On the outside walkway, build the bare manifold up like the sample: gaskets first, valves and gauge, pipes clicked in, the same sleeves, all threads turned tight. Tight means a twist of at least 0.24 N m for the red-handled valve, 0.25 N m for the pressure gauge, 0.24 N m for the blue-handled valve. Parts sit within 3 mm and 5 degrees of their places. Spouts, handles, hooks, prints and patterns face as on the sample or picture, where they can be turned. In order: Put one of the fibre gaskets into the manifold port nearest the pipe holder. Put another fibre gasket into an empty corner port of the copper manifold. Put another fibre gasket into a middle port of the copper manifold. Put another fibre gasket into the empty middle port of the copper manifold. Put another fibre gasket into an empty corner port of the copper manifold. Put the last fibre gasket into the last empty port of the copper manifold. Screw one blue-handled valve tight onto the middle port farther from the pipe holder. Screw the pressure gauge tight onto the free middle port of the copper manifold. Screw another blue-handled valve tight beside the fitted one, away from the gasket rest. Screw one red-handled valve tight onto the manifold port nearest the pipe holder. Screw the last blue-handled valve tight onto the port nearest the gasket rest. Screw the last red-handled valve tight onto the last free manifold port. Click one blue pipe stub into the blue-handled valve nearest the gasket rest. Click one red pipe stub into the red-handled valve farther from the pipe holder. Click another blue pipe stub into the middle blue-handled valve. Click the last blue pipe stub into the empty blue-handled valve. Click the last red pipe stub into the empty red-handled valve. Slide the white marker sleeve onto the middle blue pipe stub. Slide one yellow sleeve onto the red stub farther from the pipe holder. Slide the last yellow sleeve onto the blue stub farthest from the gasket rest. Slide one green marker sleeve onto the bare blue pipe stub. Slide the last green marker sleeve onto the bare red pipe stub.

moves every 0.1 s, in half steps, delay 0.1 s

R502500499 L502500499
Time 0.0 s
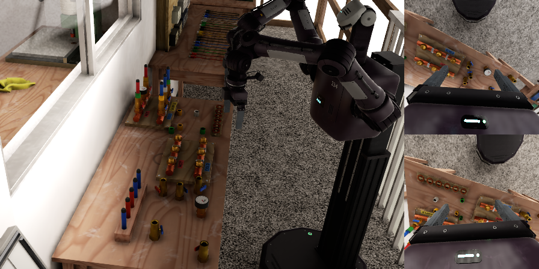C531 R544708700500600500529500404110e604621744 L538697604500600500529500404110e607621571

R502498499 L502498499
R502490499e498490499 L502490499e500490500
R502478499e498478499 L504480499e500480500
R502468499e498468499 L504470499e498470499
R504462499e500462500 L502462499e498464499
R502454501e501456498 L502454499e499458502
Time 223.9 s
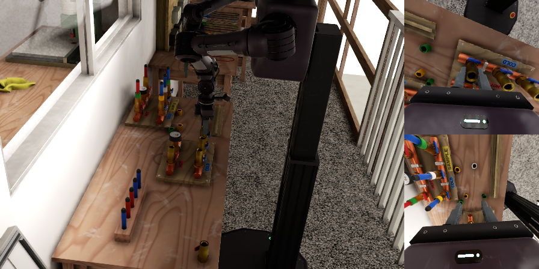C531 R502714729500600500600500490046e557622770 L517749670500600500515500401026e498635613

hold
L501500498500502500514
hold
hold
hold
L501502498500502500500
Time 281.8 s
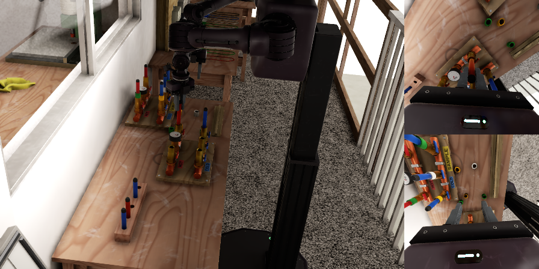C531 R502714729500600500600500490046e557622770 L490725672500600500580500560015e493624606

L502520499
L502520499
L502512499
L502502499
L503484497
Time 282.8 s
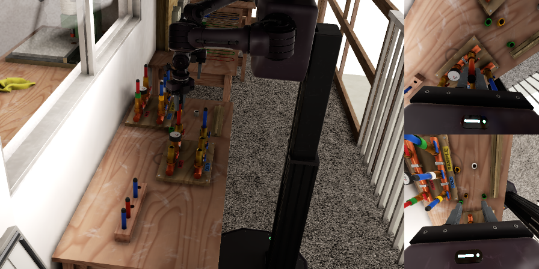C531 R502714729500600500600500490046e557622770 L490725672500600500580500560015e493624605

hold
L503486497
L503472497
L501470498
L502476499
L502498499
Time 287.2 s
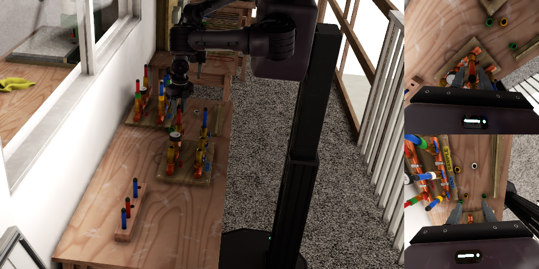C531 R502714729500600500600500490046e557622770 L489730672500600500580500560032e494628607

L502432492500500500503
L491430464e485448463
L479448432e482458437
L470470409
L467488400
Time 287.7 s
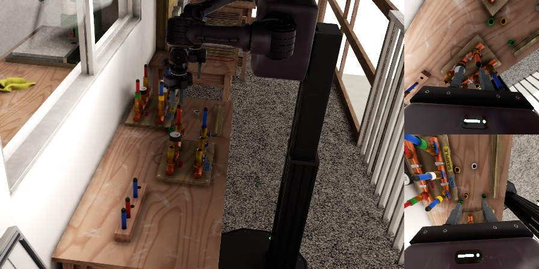C531 R502714729500600500600500490046e557622770 L487717665500600500580500560035e491618598

L467498398
L469506399
L467508400
L467510400
L467514398
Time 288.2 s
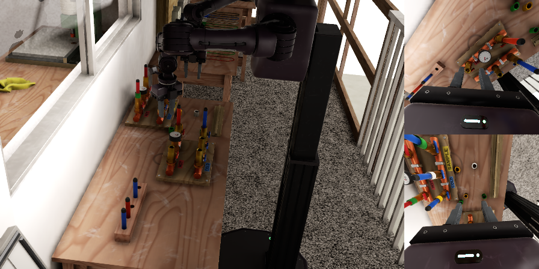C531 R502714729500600500600500490046e557622770 L477716638500600500580500560035e491615573

L467518398
L467518400e522492440
L467520400
L468524402
L470528403
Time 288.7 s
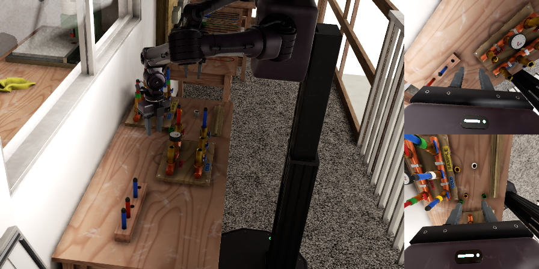C531 R502714728500600500600500490046e558622770 L468720611500600500580500560035e497614553

L468532404
L469538407
L470546409
L474552420
L483556441
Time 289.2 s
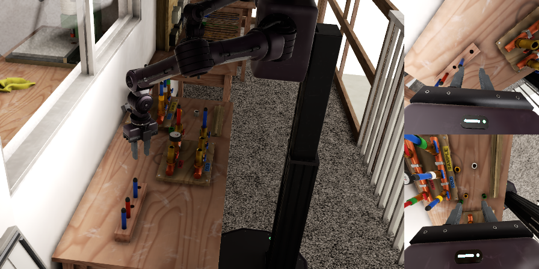C531 R502714728500600500600500490046e558622770 L459730585500600500580500560035e503617543

L490552466
L497532487
hold
hold
hold
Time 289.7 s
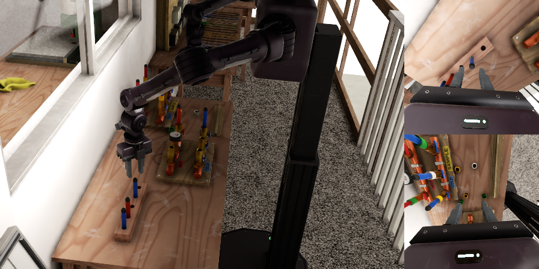C531 R502714728500600500600500490046e558622770 L456741576500600500580500560035e503623543

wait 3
L502500501
hold
L502500501
hold
hold
L502526501
L502550501
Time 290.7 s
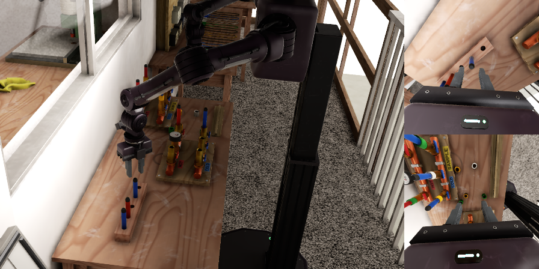C531 R502714728500600500600500490046e557622770 L456740576500600500580500560035e503623543

L502556499
L500548500
L500538500
L502530499
L502516499
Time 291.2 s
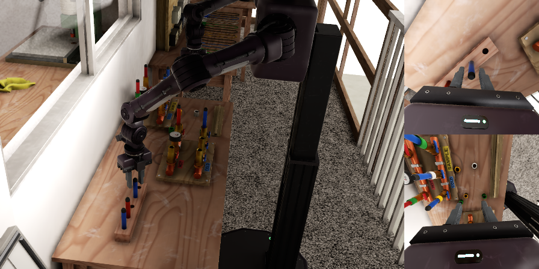C531 R502714728500600500600500490046e557622770 L456753577500600500580500560035e501631548

hold
L500500500
L502500501500500500465
hold
L502500499
hold
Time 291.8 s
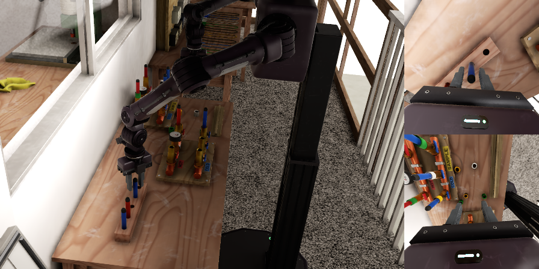C531 R502714728500600500600500490046e558622770 L456755577500600500580500560035e501632549

hold
hold
hold
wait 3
L502464501
L503428503
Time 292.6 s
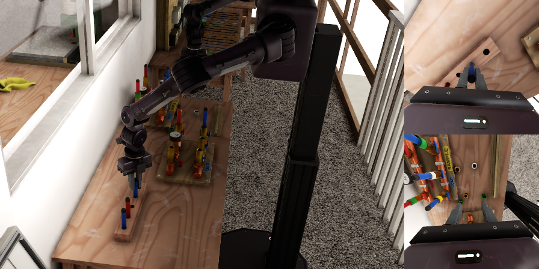C531 R502714728500600500600500490046e558622770 L456755577500600500580500560015e501632549

L514410516
L532412534
L546424552
L555440564
L561454572
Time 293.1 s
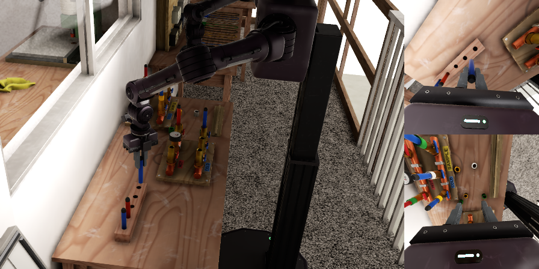C531 R502714728500600500600500490046e558622770 L462734584500600500580500560015e504620541

L564462577
L568470578e484488523
L568474578
L569478581
L569480581
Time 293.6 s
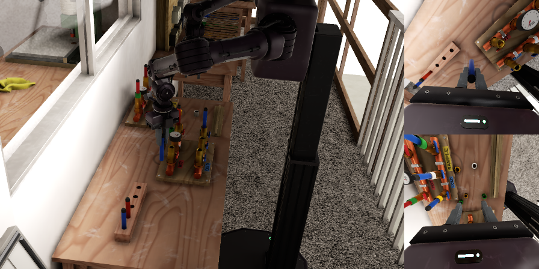C531 R502714728500600500600500490046e557622770 L479723605500600500580500560015e501616545

L569482581
L569486581
L571488581
L571490581e474510582
L569492581e478506591
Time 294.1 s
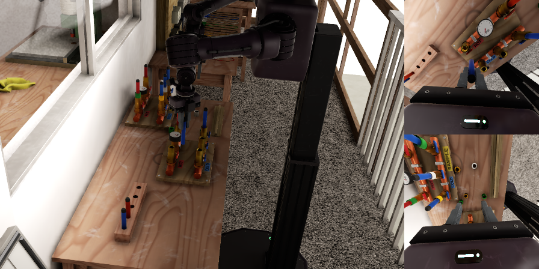C531 R502714728500600500600500490046e557622770 L498719627500600500580500560015e494619561

L568494578e484512591
L559498566
L545502549e496504567
L524502525e499494541
hold
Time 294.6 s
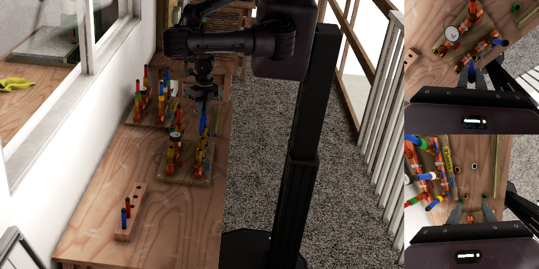C531 R502714729500600500600500490046e557622770 L514718647500600500580500560015e490621583

L501500496
hold
hold
hold
L502524499
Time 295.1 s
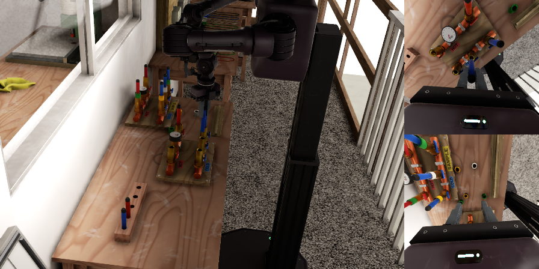C531 R502714729500600500600500490046e557622770 L514718647500600500580500560015e490620585

L501546498
L501550498
L501542498
L502534499
L502524499
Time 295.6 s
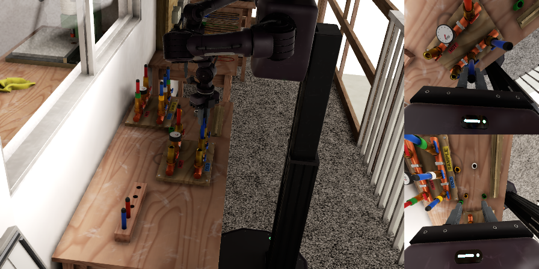C531 R502714729500600500600500490046e557622770 L514727648500600500580500560015e490626586

L502514499
hold
hold
L501510498
L502518499
L502524499
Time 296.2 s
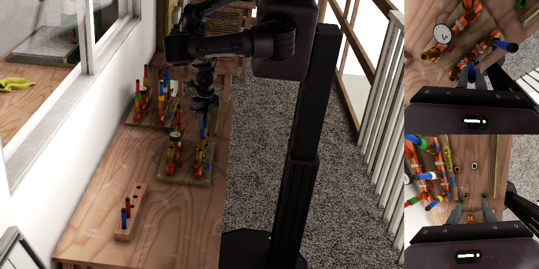C531 R502714729500600500600500490046e557622770 L514730648500600500580500560015e491628586

L502526499
L502526499
hold
L502516499
L502506499
L502500499
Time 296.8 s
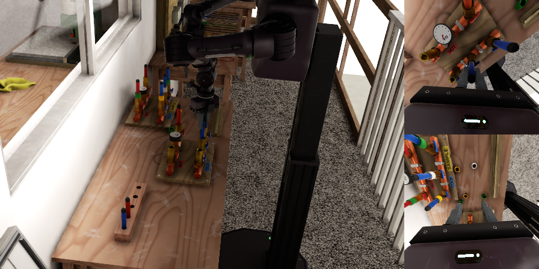C531 R502714728500600500600500490046e557622770 L514731648500600500580500560015e491628586

L502496499
hold
hold
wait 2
L502496501498500499517
hold
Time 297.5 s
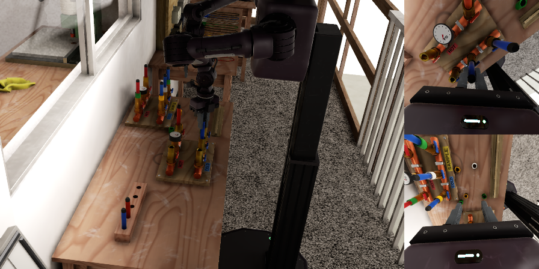C531 R502714729500600500600500490046e557622770 L514731648500600500580500560015e491628586

hold
L502496499
hold
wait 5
L501502496
hold
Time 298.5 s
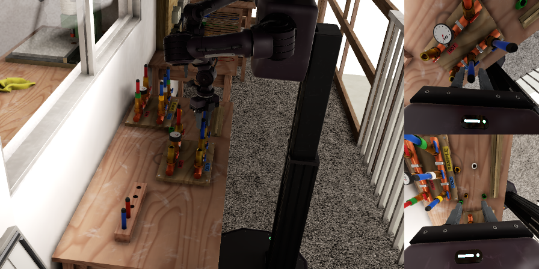C531 R502714729500600500600500490046e557622770 L515730648500600500580500560032e491628587

hold
hold
L502464499
L500430492500500500503
L483432464
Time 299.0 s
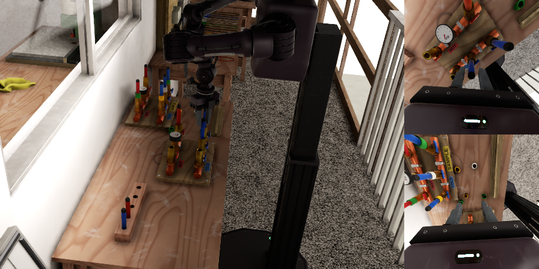C531 R502714729500600500600500490046e557622770 L514725647500600500580500560032e490626586

L466452433500500500500
L455472413
L451488406500500500503e521470400
L451498406e528474404
Re498498499 L451500406
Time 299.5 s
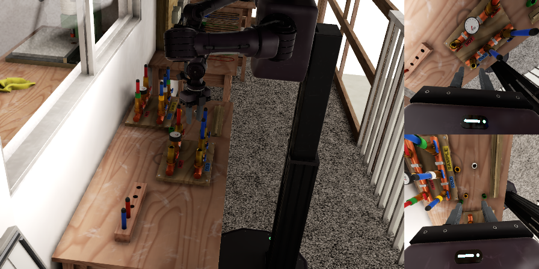C531 R502714728500600500600500490046e557622770 L504715628500600500580500560035e492616565

L451502406
L449506404
L449510405
L449510405
L451512406
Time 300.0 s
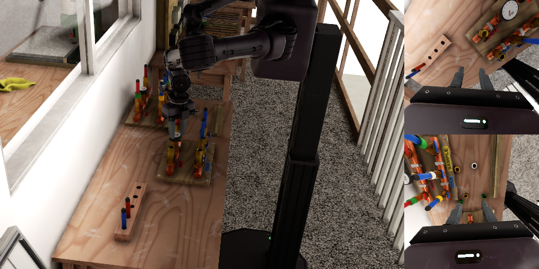C531 R502714728500600500600500490046e557622770 L489717602500600500580500560035e504612541

L451512406
L450514408
L448516407
L450518408e528514474
L450520408
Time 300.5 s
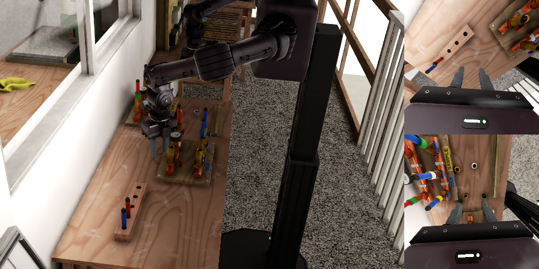C531 R502714728500600500600500490046e557622770 L475720576500600500580500560035e515613529

L452524408
L452526408
L452530410
L451534412
L454540417
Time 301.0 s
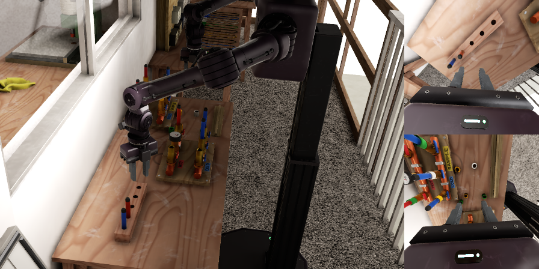C531 R502714728500600500600500490046e557622770 L461728551500600500580500560035e518617526

L459546423
L470550442
L483548464
L493530486
hold
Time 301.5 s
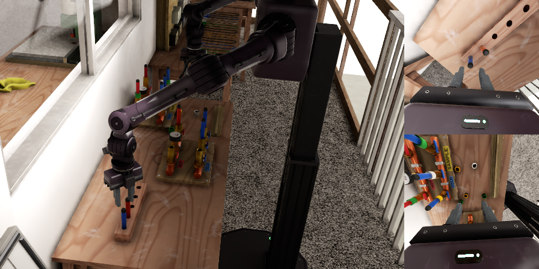C531 R502714728500600500600500490046e557622770 L453740535501600500580500560035e512624532

L502500501
hold
L502504499
L501526498
L501548498
